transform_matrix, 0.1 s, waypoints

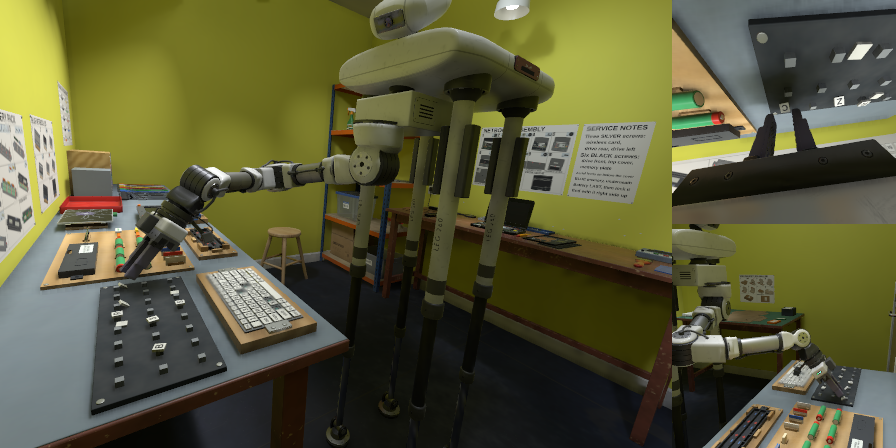R 780 -97 35, 62 10 -78, -17 98 0, 24. Base. Camera 803 602 284, -59 -78 -21, -81 59 8
matrix: -0.768 -0.173 0.617 0.780 -0.138 0.985 0.104 -0.097 -0.626 -0.005 -0.780 0.035; gripper: 0.024
base: 0.000 0.000 0.000

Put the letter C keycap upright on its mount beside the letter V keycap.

matrix: -0.765 -0.178 0.619 0.789 -0.147 0.984 0.102 -0.094 -0.627 -0.013 -0.779 0.021
